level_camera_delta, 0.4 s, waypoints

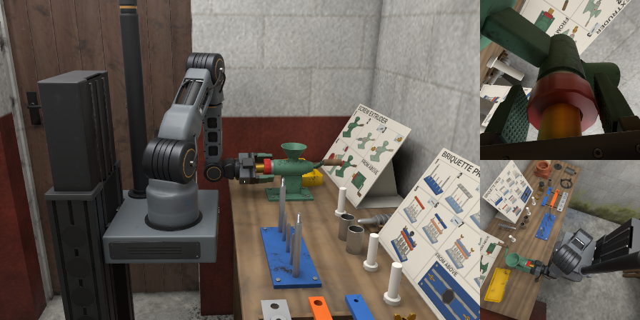R 103 462 1270, 100 -1 7, -6 -68 73, 68. Base. Camera 1366, 0 32 95, 100 -1 0

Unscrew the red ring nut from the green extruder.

R504500500612500507500 B500500500
